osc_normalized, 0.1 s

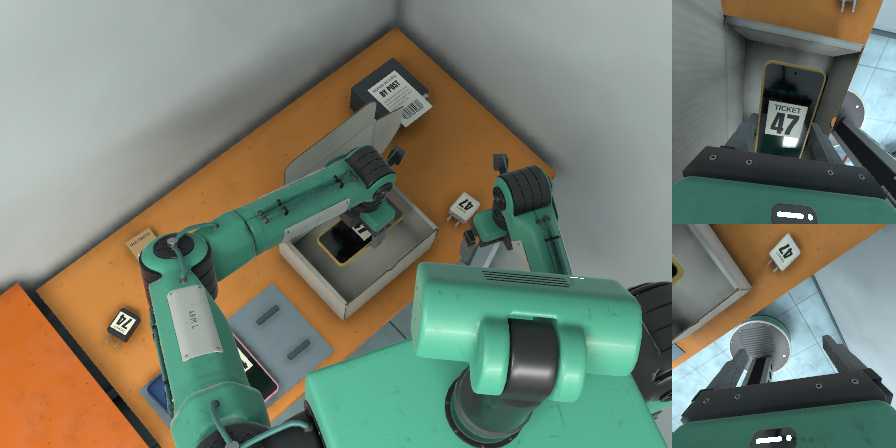R 405 -295 167, 0 0 -100, 0 -100 0, 110. L 533 -88 124, 0 -1 -100, -93 -37 1, 74. Base. Camera -76 240 1629, 38 -17 -91, -34 -94 4

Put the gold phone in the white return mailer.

[0.000, 0.000, 0.000, 0.000, 0.000, 0.000, -1.00, 0.003, -0.004, -0.081, 0.000, 0.000, 0.000, -0.23, 0.000, 0.000, 0.000]
